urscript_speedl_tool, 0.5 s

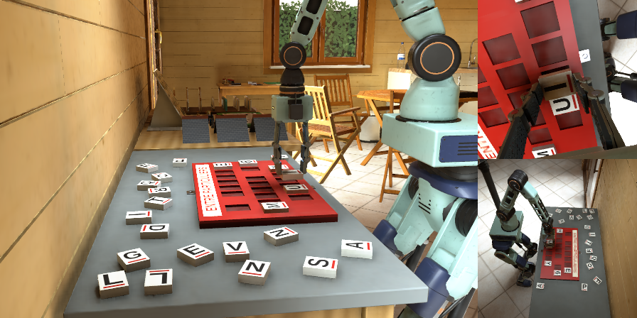R 134 300 1183, 1 100 -1, 99 -1 13, 53. Base. Camera 359, 0 23 97, 100 0 0

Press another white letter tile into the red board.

speedl(in_tool([0.001, 0.001, 0.012, 0.00, 0.00, 0.00]), a=5)
rq_move(174)
set_base([0.000, 0.000, 0.000])
